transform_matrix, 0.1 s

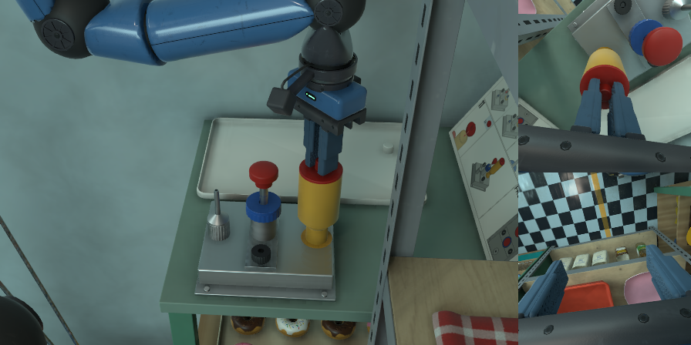R 341 -310 162, 0 0 -100, 0 100 0, 94. L 538 167 179, 0 0 -100, -69 73 0, 14. Base. Camera 518 -504 682, -7 78 -62, 100 9 -1
right matrix: -1.000 0.000 0.000 0.341 0.000 1.000 0.000 -0.310 0.000 0.000 -1.000 0.162; gripper: 0.094
left matrix: -0.726 -0.688 0.001 0.538 -0.688 0.726 -0.002 0.167 0.001 -0.002 -1.000 0.179; gripper: 0.014
base: 0.000 0.000 0.000

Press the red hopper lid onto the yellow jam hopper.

right matrix: -1.000 0.000 0.000 0.341 0.000 1.000 0.000 -0.310 0.000 0.000 -1.000 0.161
left matrix: -0.726 -0.688 -0.001 0.538 -0.688 0.726 -0.001 0.167 0.001 0.000 -1.000 0.178; gripper: 0.028
